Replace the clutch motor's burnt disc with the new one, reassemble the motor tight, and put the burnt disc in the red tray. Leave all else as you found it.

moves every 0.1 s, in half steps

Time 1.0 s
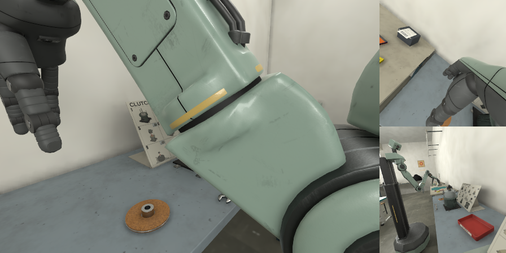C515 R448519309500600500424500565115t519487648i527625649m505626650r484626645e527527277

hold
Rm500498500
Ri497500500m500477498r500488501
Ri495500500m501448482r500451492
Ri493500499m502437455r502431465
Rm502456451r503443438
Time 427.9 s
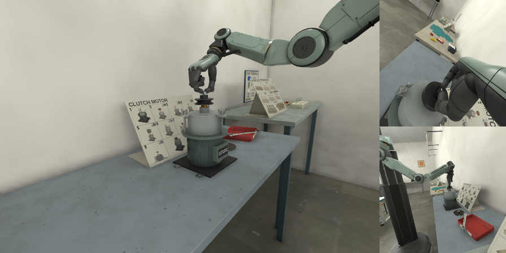C515 R513517430492600494418490444005t522538628i524570630m508553581r487548573e589485391

R502502502500566502500t501507497i501492496m500500496r500501497
R502502500500570502500m500500497r500501497
R504502501500574500500t501508497i502492496m500501497r500501497
R504502501500578500500
R504502499502580500500
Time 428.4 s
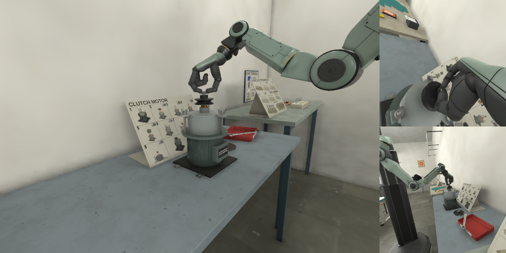C515 R513517431490599500401490504005t522538628i525570631m508554577r487550568e599502376

R502502498502580500500i501491496m500500499r500502499
R502502498500580500500
R502502496500578500500
R502502496502576498500
R502502496502574498500
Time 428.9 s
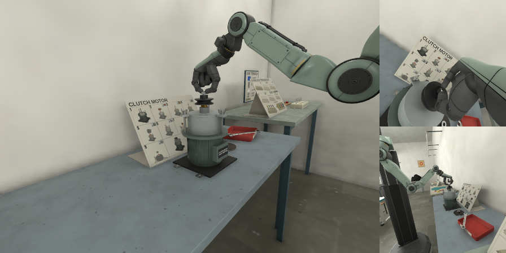C515 R515517431493599508436490576004t522538628i524569631m508554576r487552567e599509361

R501502496502576498500
R501502496500578498500
R501502496500580498500
R499504496500582498500
R499502496500584498500
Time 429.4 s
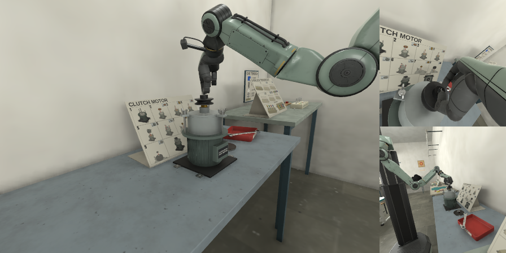C515 R515518430499599510507490599004t522538628i524569631m508554576r487552567e587504357

R499502496500582498500
R496502498501580496500
R498502498499560496500
R498502500498528498500
hold
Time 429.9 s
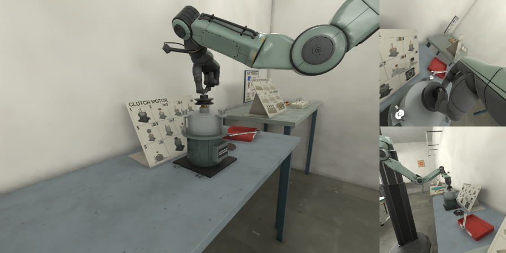C515 R516518430505599509555490583004t522538628i524569631m508554576r487552567e572492361

hold
Rt501506498i501494497
R498502500500494498500t500502499i500498499
R498502502500466498500t500499500i500501500
R500502502498438500500
